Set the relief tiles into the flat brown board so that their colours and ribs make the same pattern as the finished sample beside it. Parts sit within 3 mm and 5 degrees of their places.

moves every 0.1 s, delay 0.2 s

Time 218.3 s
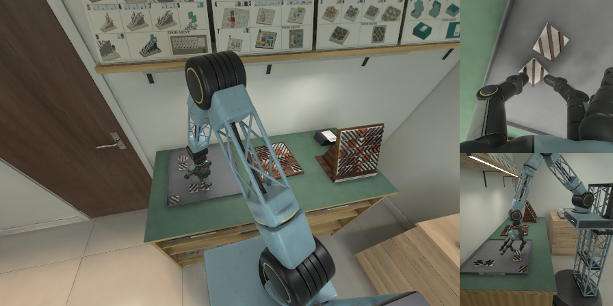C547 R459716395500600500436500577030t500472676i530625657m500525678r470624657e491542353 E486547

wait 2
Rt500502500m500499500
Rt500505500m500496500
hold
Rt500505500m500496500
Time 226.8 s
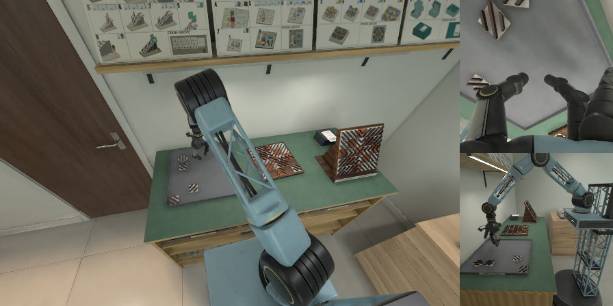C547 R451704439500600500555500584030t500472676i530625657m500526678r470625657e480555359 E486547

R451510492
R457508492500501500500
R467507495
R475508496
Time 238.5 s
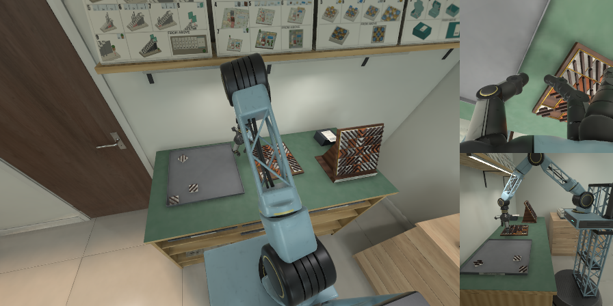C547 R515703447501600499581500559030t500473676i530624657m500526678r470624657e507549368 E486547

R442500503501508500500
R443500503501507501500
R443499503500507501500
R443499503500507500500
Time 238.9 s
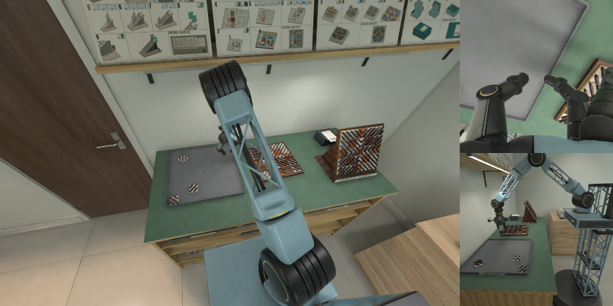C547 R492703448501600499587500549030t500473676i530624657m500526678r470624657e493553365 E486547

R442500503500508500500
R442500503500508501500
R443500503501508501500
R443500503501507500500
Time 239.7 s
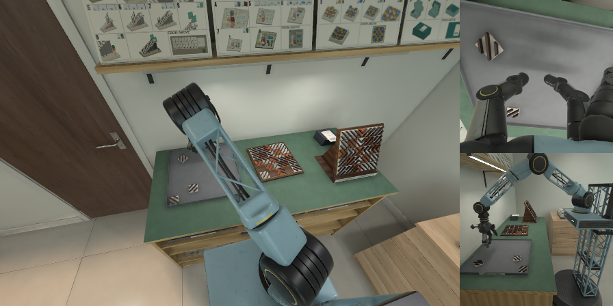C547 R445703450501600499596500529030t500473676i530624657m500526678r470624657e469567359 E486547

R454508502501505500500
R465507502501504501500
R474509502500503501500
R484509502500503501500
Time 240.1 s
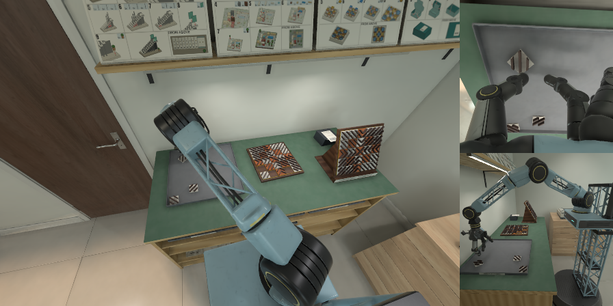C547 R424707451500600500598500519030t500473676i530624657m500526678r470624657e460579358 E486547

R491507501
R496504500
hold
hold
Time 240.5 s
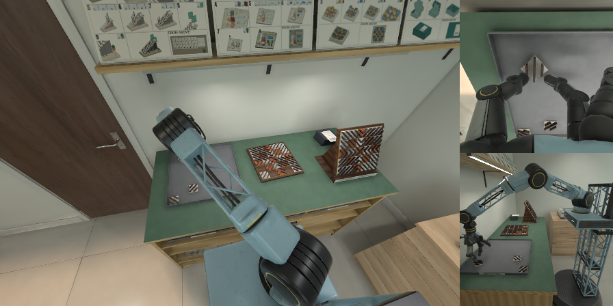C547 R415711451500600500599500515030t500473676i530624657m500526678r470624657e457585358 E486547

hold
R501507500
R501513500
R500517500
R499514500501499500500
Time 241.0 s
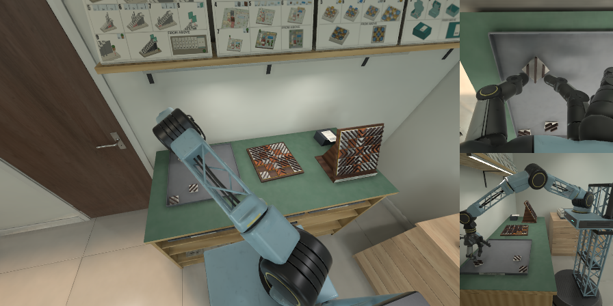C547 R415712451500600500599501515030t500473676i530624657m500526678r470624657e457586359 E486547

R500509499
R500505499
hold
hold
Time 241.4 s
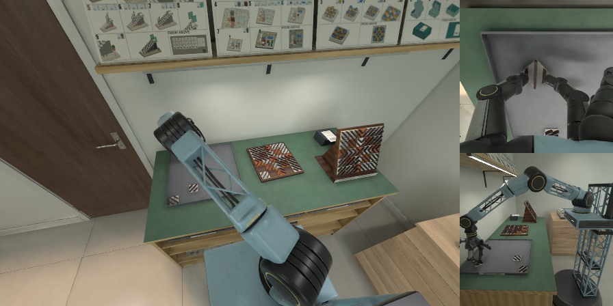C547 R415718451500600500599500516030t500473676i530624657m500526678r470624657e456589359 E486547

Rt500499500
hold
Rt500501500m500499500
Rt500504500m500495500
Rm500500501
Rt500504500m500501500
Rt500504500
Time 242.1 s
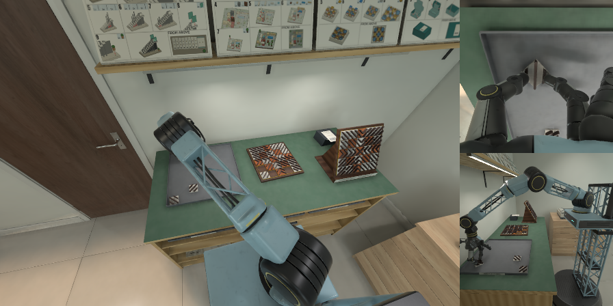C547 R415718451500600500599500516028t500474676i530624657m500525678r470624657e456590359 E486547

Rt500504500
Rt500504501
Rt500504500
Rt500504500
Rt500501499m500497499r500500501
Rt500503499i500497503m500492498r500497503
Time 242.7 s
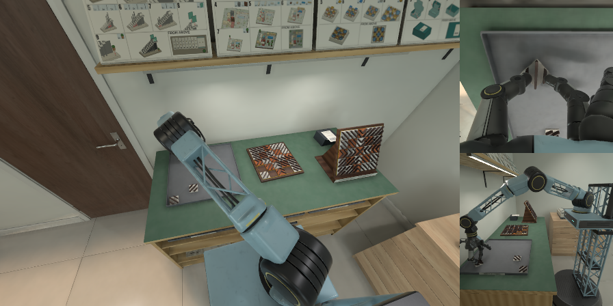C547 R415718451499600500599501516024t500479676i530624657m500526678r470624657e456589359 E486547

Rt500506497i500493506m500488496r500493506
R501500500m500489497r500493506
R501494500t500507497i500492506r500492506
R501486500i500492506r500492506
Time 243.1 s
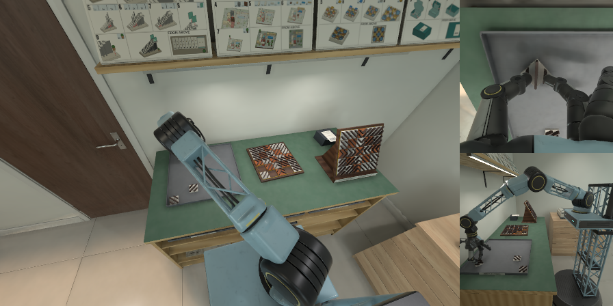C547 R415718451500600500599500516022t500479676i530620661m500524677r470620660e456589359 E486547

R505479499500501500500i500492506r500492506
R512476497500502500500i500492505r500492505
R524477496500503500500i500492505r500492505e505474492
R535479494500505500500i500493504r500492505
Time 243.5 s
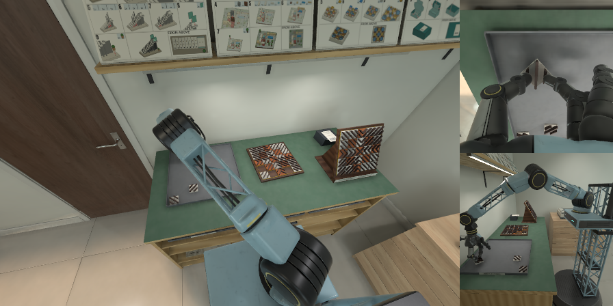C547 R416712451500600501599500515022t500479675i530611668m500524678r470611667e457586358 E486547

R545483492499506499500i500492504r500492505
R551486490499507499500r500492504
R555492490499508499500i500494503r500495502
R556496490500508500500i500494503r500497501
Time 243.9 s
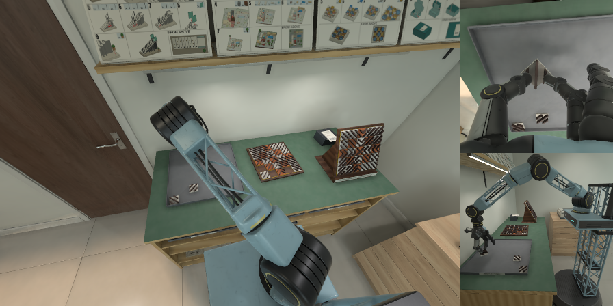C547 R431704448500600500600500508022t500479675i530601673m500524678r470602673e460573355 E486547

R556499490500508500500r500497501
R555500490499508499500
R555500490499508499500
R555501490499508499500
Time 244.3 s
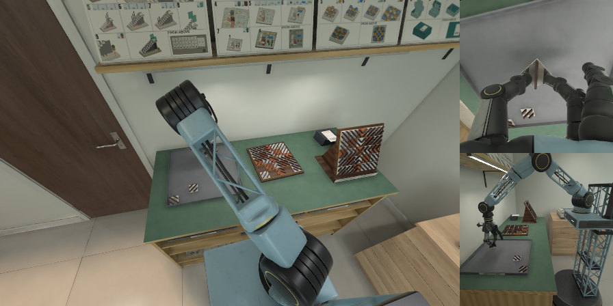C547 R454703444499600501600501497022t500479675i530595676m500524678r470596675e468562354 E486547

R556500490500508500500
R555500490500507500500
R555499490500507500500
R554500490499508499500
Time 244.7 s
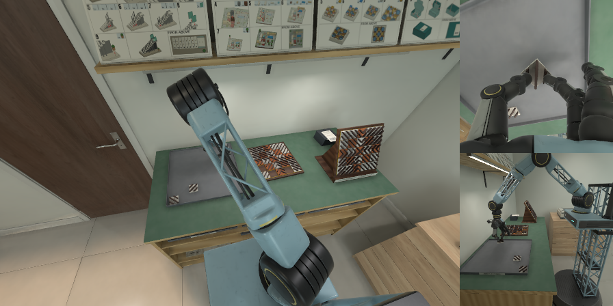C547 R476703441499600500599501486022t500479675i530595677m500524678r470595676e477554356 E486547

R555500490499508499500
R555500490500508499500
R555500490500508500500
R555500489500508500500
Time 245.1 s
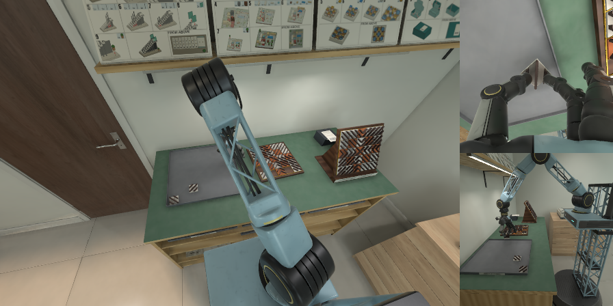C547 R499703437500600500597500475022t500479675i530595677m500524678r470595676e487549358 E486547

R555500490499508500500
R555500490500508500500
R555501490500507499500
R555503490499507499500
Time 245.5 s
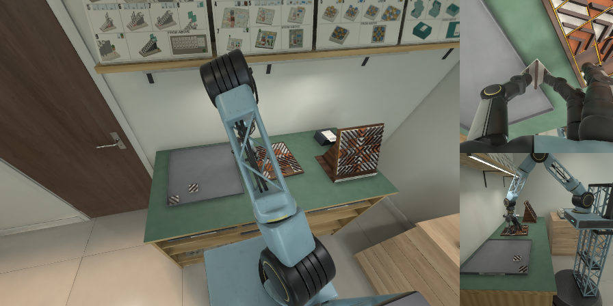C547 R521703433499600500593501464022t500479675i530595677m500524678r470595676e498545361 E486547

R550503491499507499500
R543503492500507500500
R533504494500505500500
R525505496500503500500
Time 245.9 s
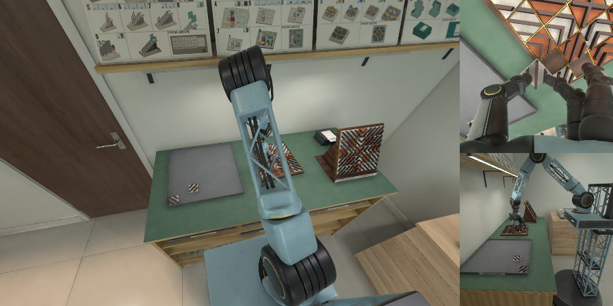C547 R542704429500600500589500455022t500480675i530595677m500524678r470595676e508544364 E486547

R516507497500502499500
R509507498
R504506499500501500500
R502506500
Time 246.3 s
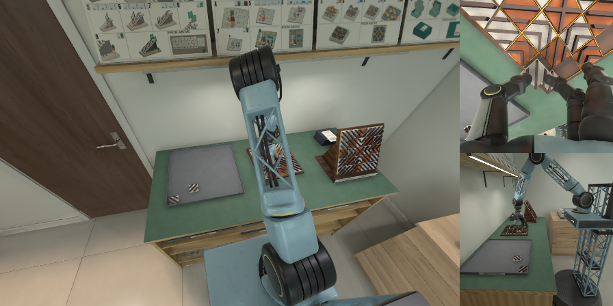C547 R551707428500600500587500451022t500480675i530595677m500524678r470595676e515544367 E486547

R501504500
R500503500
R499501500
hold
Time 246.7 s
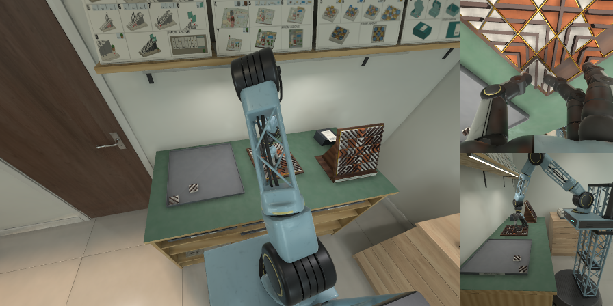C547 R552709428500600500587500450022t500480675i530595677m500524678r470595676e516546369 E486547

hold
R500503500
R500508501
R500511502
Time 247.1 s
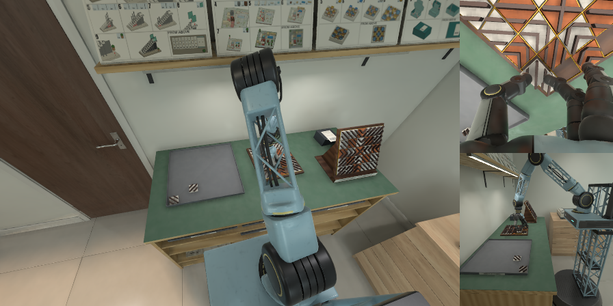C547 R552709428500600500587500451022t500480675i530595677m500524678r470595676e516546369 E486547

R499510501
R500508500
R500506500
R501504501
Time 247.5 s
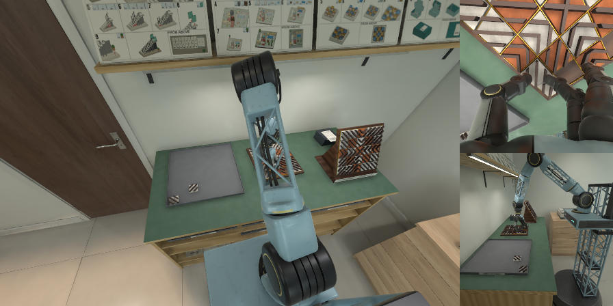C547 R552713428500600500587500451022t500479675i530595677m500524678r470595676e517548371 E486547

R500502500
hold
hold
Rt500506498i500503498m500490497r500502499
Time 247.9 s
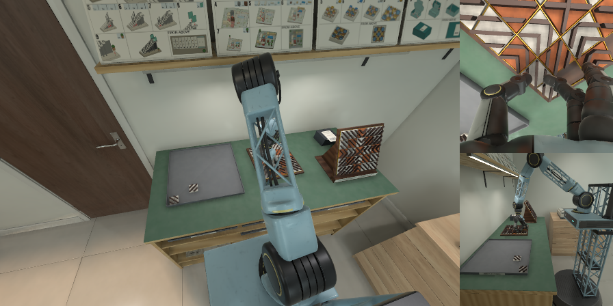C547 R552714428500600500587500451022t500479675i530595677m500524678r470595676e517550372 E486547

R500500500t500501499i500514492m500494498r500513493
Rt500495500i500524486m500499500r500525485
Rt500493500i500521487m500501500r500521487
R500499500t500493501i500516489m500502501r500515489
R500498500r500509493
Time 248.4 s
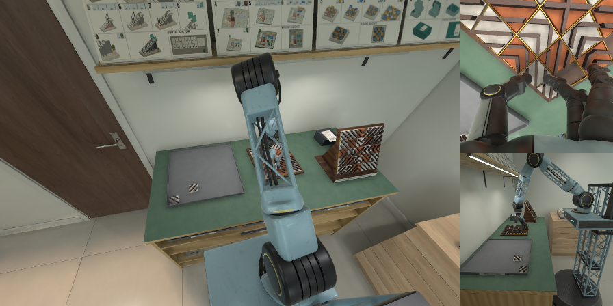C547 R552714428500600500587500451022t500479675i530608670m500524677r470608670e517550372 E486547

R500493500t500498500
R499487499i500504497
R495481497500498500500
R488478495499496500500
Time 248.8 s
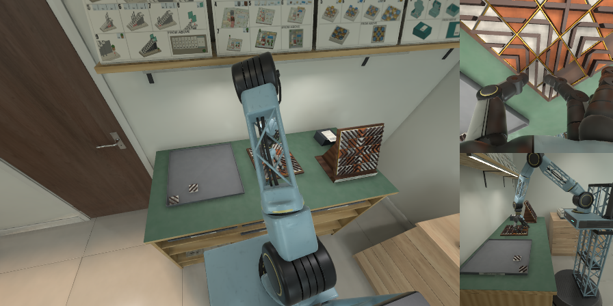C547 R552713428500600500587500450030t500472676i530622659m500526678r470624658e517549371 E486547

R476480491499492500500e484484482
R466485486500489500500i500502498e482484480
R456492481500485500500i500502498
R450497478500483500500
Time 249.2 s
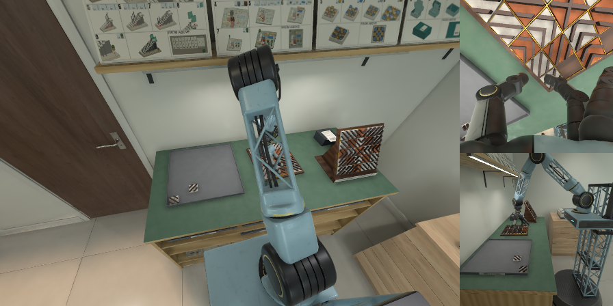C547 R547705426500600499590500456030t500472676i530623658m500526678r470625657e513543365 E486547

R446500477500482500500
R445500477500482500500
R445499477499482500500i500503497
R446500477499482500500
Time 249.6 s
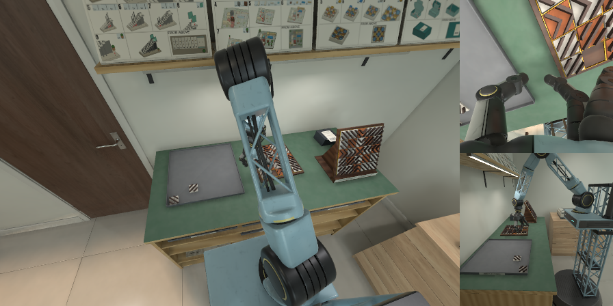C547 R528703418500600500597500477030t500472676i530623659m500526678r470625657e506537357 E486547

R446501477500482500500
R446500478500482500500
R446499478500482500500
R446500477500482501500
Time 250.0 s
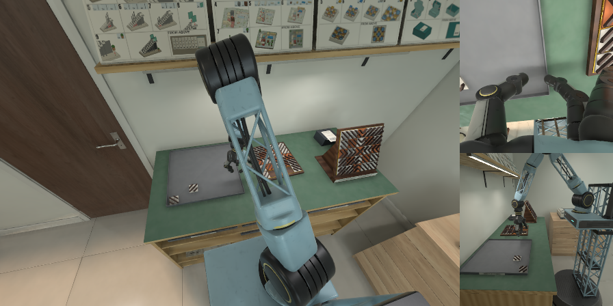C547 R506703408500600500600500503030t500472676i530622659m500526678r470625657e497534349 E486547

R446500477500482501500
R446500477500482500500
R445500478500482500500
R445500477500482500500
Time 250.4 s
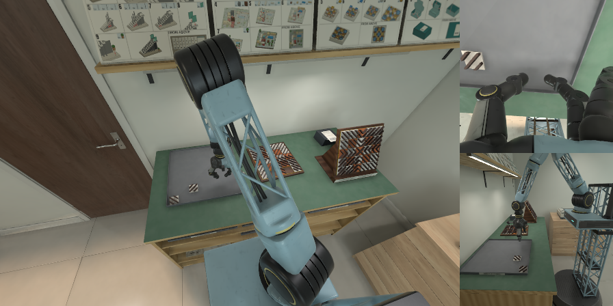C547 R484703399500600500596500528030t500472676i530622659m500526678r470625657e488533341 E486547

R446499478500482501500
R446499478500482501500
R446500478500482500500
R446502477500482500500
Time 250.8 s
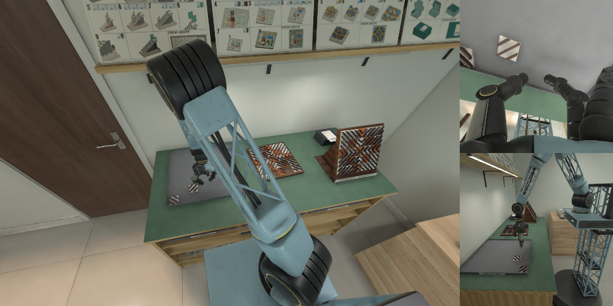C547 R461703389500600500586500552030t500472676i530622659m500526678r470625657e478533332 E486547

R446507477500482500500
R448511478500482501500
R451511480500484501500
R457508483500486501500
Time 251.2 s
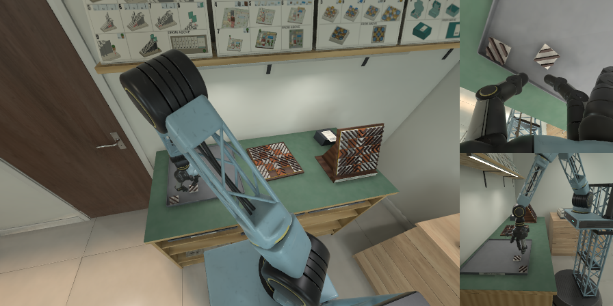C547 R440704380501600501570499572030t500472676i530622659m500526678r470625657e469536326 E486547

R467507486500489500500
R476508489500492500500
R484508494500495501500
R492508497500497501500
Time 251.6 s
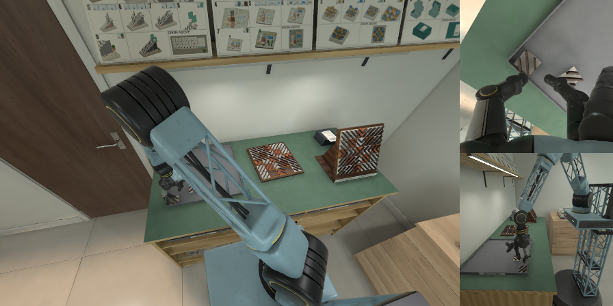C547 R422708372500600500553499585030t500472676i530622659m500526678r470625657e461541322 E486547

R497505499
hold
hold
hold
